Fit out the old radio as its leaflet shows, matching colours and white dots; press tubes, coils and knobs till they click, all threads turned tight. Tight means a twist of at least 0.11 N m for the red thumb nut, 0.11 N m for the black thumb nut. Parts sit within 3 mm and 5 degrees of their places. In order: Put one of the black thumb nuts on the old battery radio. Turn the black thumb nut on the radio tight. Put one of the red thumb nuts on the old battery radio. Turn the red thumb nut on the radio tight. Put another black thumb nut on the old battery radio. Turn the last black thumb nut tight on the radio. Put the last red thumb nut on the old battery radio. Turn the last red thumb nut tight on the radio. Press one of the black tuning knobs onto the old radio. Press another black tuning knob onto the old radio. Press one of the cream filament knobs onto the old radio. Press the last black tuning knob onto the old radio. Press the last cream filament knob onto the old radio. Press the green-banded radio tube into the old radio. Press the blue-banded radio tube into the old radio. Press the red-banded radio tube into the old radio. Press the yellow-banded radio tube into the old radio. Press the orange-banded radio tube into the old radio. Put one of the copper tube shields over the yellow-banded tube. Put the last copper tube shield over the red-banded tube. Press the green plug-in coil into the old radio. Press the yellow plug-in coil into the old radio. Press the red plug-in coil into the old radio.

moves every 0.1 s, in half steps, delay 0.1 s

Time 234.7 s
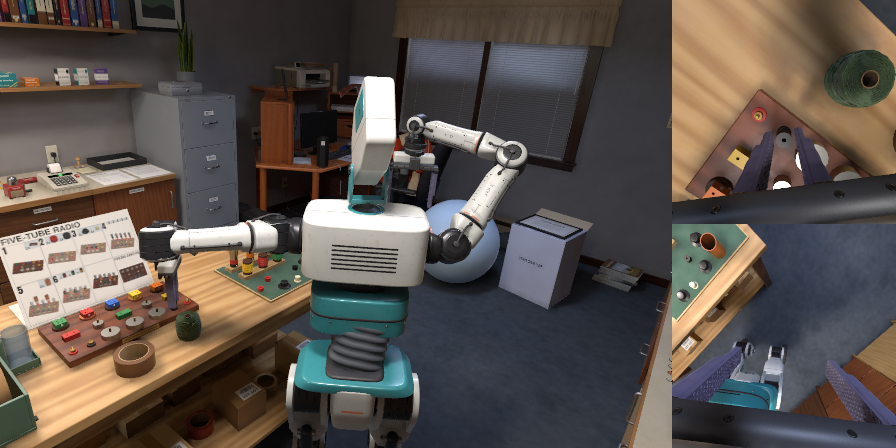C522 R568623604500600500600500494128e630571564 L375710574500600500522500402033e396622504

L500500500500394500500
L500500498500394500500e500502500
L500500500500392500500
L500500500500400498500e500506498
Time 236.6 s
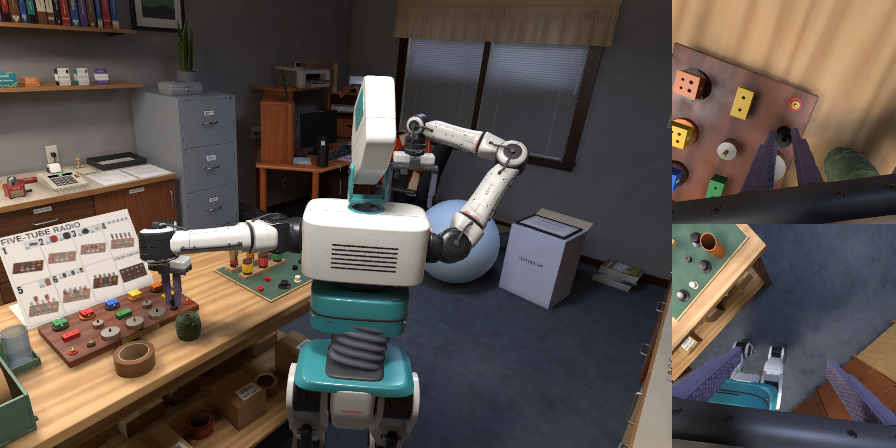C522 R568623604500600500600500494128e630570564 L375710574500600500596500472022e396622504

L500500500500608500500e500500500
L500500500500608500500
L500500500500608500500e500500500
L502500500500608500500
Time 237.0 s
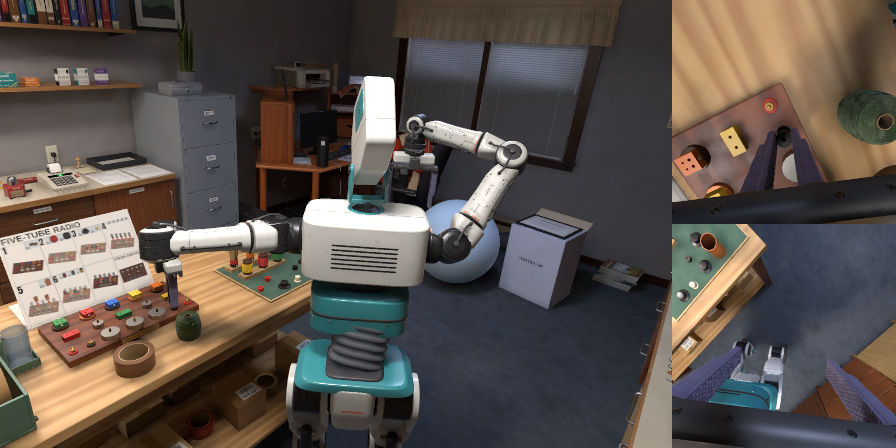C522 R568623604500600500600500494128e630571564 L375710574500600500545500411022e396622505

L502500500500608500500e500500500
L502500500500608500500
L502500500500608500500e500500500
L502500500500608500500
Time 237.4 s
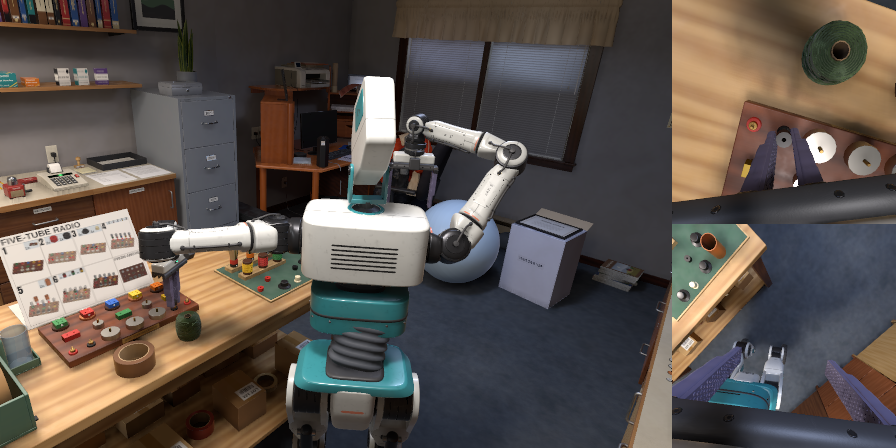C522 R568623604500600500600500494128e630571564 L375710574500600500465500406022e396622505

L502500500500608500500e500502500
L500500498500608500500
L500500498500606500500e500506500
L500500498500606500500
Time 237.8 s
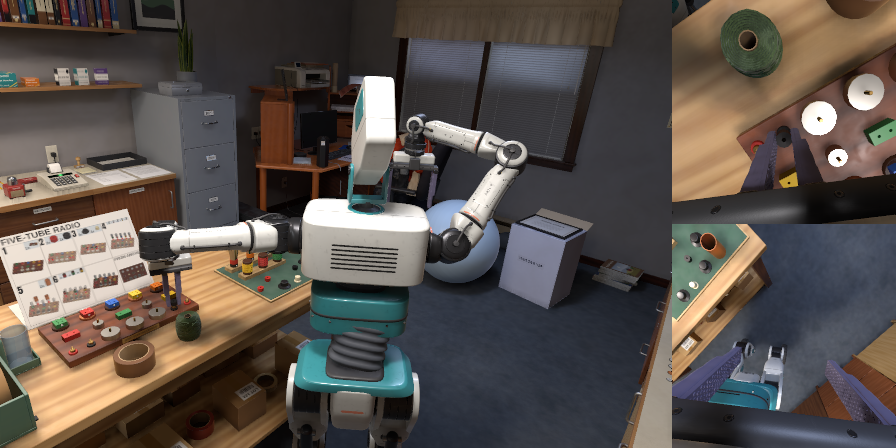C522 R568623604500600500600500494128e630570564 L375710574500600500407500462022e396622505

L500500498500608500500
L500500498500608500500e500500500
L500500498498608500500
L500500498500608500500e500502500
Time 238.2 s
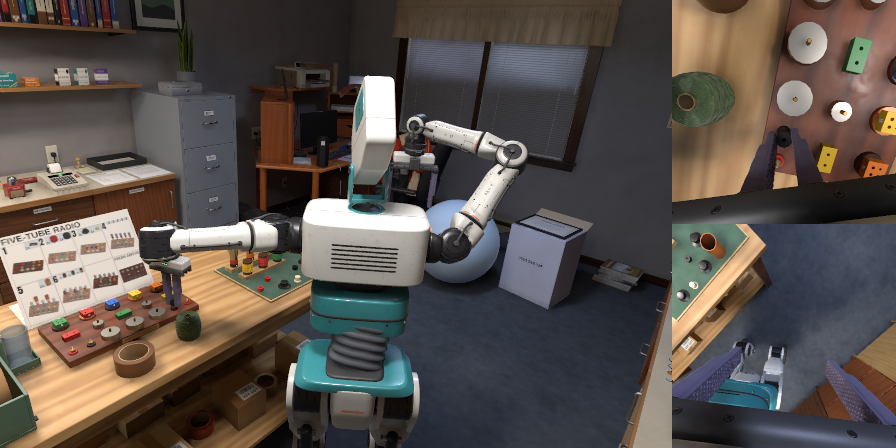C522 R568623604500600500600500494128e630570564 L375710574500600500409500542022e396622504

L500500498500608500500
L500498500500606500500e500502500
L500498500498608500500
L500498500500608500500e498500504
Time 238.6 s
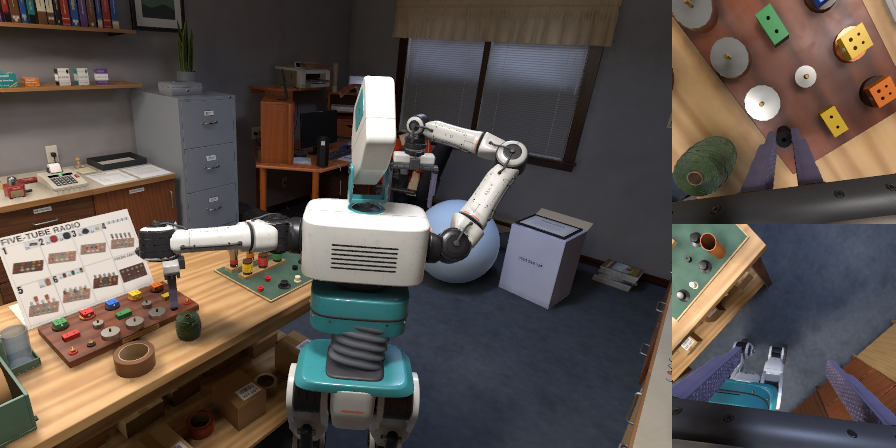C522 R568623604500600500600500494128e630571564 L376711574500600500469500595022e396622504

L500498500500608500500
L500498500500608500500e500500500
L500498500500608500500
L500498500500606500500e500500500
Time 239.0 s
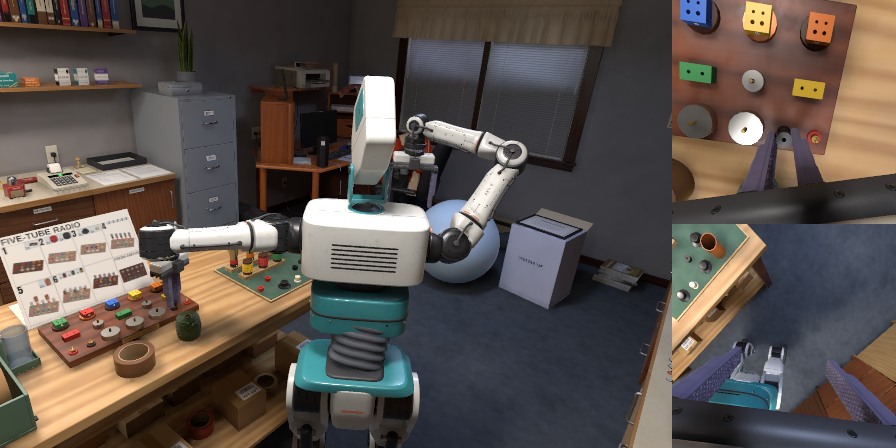C522 R568623604500600500600500494128e630571564 L376711574500600500549500587022e396621505

L500498500500582500500
L500498500500540500500
hold
hold
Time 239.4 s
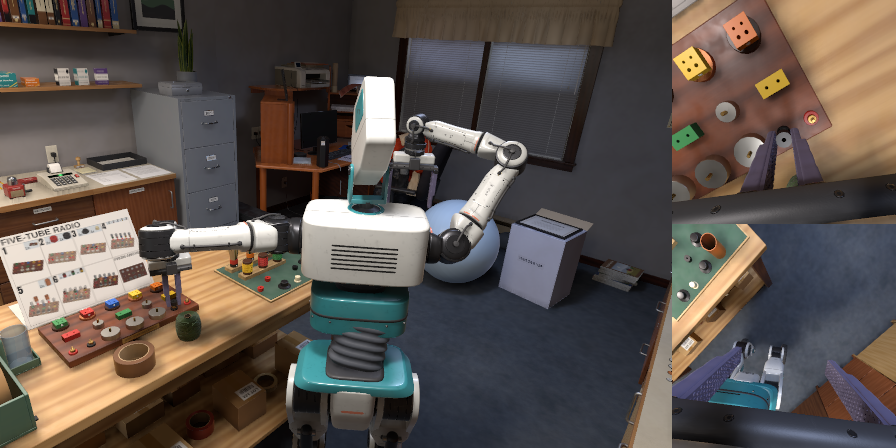C522 R568623604500600500600500494128e630571564 L375711574500600500589500546022e396621505

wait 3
L500496500
hold
hold
L500496500500500500510
hold
hold
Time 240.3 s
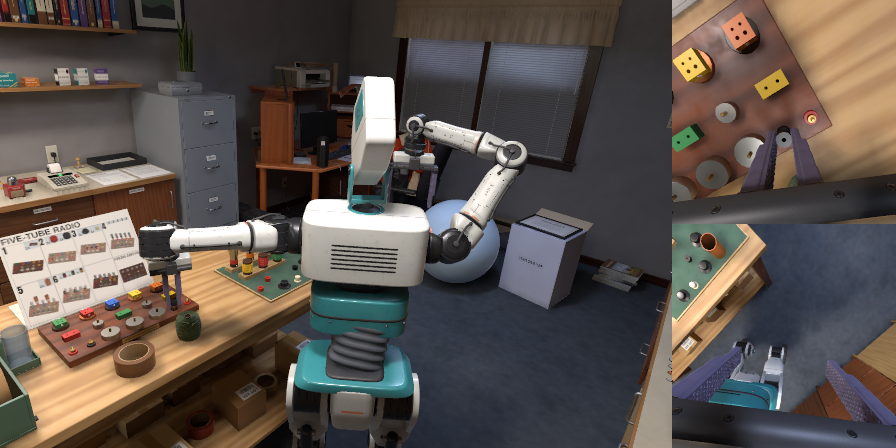C522 R568623604500600500600500494128e630571564 L375711574500600500589500546022e396621505

hold
L500500500500476500500
L500502500500432500500e500504500
L502502500500402500500
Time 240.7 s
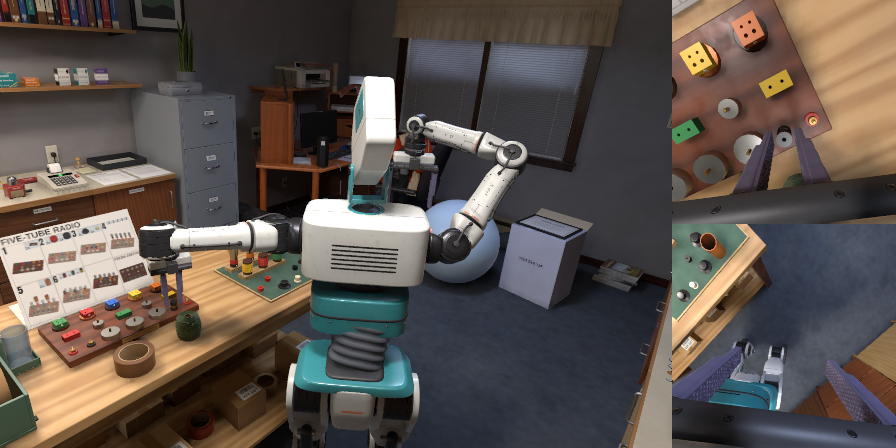C522 R568623604500600500600500494128e630571564 L375710574500600500581500559032e396621505

L502500500500394500500e500502500
L500498500500392500500
L500500500500392500500e500506498
L500500500500392500500
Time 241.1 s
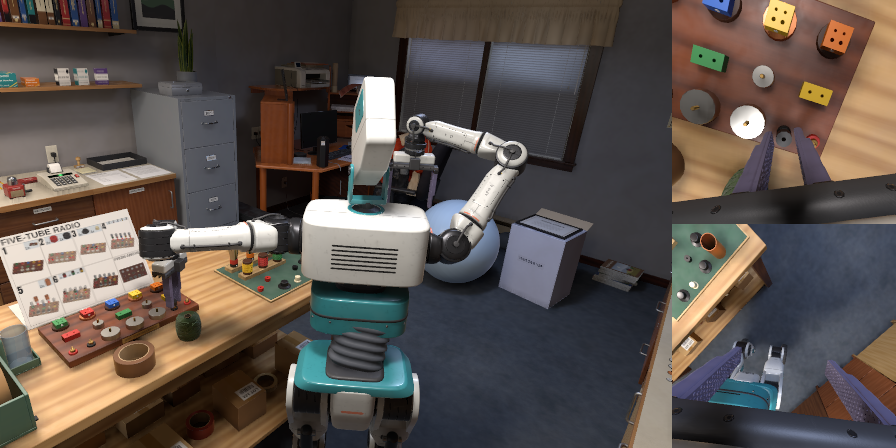C522 R568623604500600500600500494128e630571564 L375710574500600500513500599032e396621505

L500500500500392500500
L500500500500394500500e500504500
L500500500500394500500
L500500500500392500500e502502496
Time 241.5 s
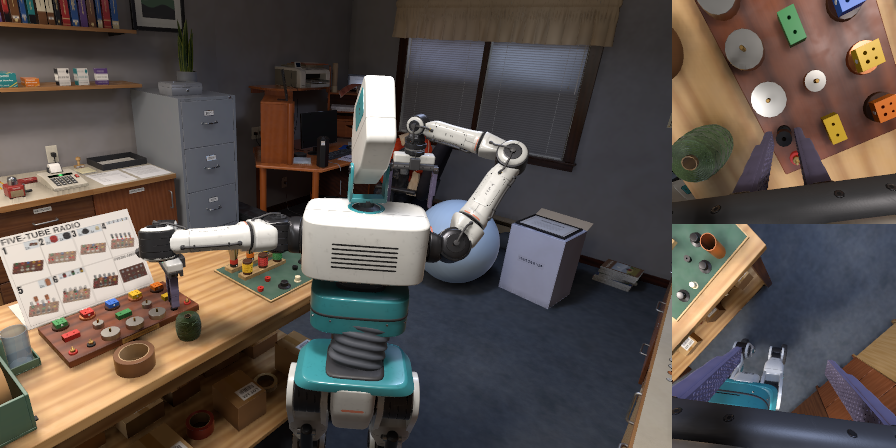C522 R568623604500600500600500494128e630570564 L376710574500600500437500577032e396622505

L500500500500392500500
L500500500500392500500e500504500
L500500500500392500500
L500500500500394500500
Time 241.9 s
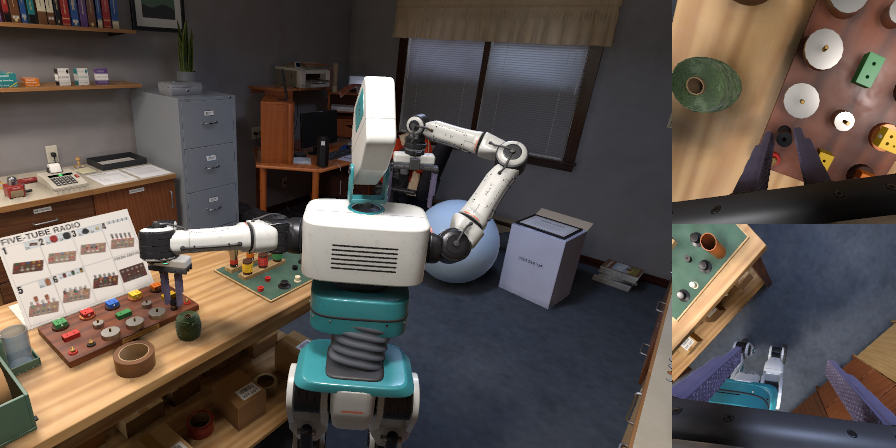C522 R568623604500600500600500494128e630570564 L376710574501600500400501506032e396622505

L500500500500394502500e500502500
L500500500500392500500
L500500500500392500500e500504500
L500500500500392500500
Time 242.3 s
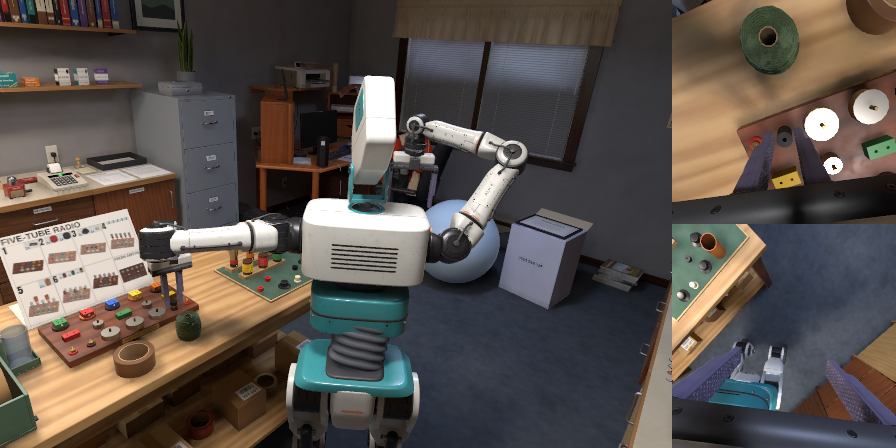C522 R568623604500600500600500494128e630570564 L376710574500600500428500431032e396622504

L500500500500392500500e500502500
L500500500500392500500
L500500500500394500500e500502500
L500500500498394500500
